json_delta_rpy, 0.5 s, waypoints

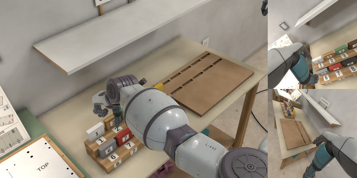R 508 -531 1081, 0 0 -100, 83 55 1, 119, tips 21 -14 152, 30 130 154, 6 130 155. L 722 578 1030, 1 1 -100, -100 -2 -1, 44, tips 21 -14 152, 21 -103 153, 9 -55 93. Base. Camera 98 1066 1824, 53 -55 -64, -75 -66 -7

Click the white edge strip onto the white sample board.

{"right": {"position": {"x": -0.3, "y": 0.1, "z": -0.3}, "rotation": {"roll": -0.2, "pitch": 0.1, "yaw": -0.6}, "thumb": {"thumb_x": -0.1, "thumb_y": 0.1, "thumb_z": 0.0}, "index": {"index_x": 0.0, "index_y": -0.1, "index_z": 0.0}}, "left": {"position": {"x": -104.4, "y": -3.9, "z": 20.3}, "rotation": {"roll": -0.1, "pitch": 0.1, "yaw": 5.0}, "grip": 0.39, "thumb": {"thumb_x": 0.2, "thumb_y": 2.1, "thumb_z": 0.1}, "index": {"index_x": -0.1, "index_y": 0.0, "index_z": -0.3}, "middle": {"middle_x": 0.0, "middle_y": 0.4, "middle_z": -0.4}}, "base": {"forward": 0.9, "left": 0.6, "turn_left": 0.0}}
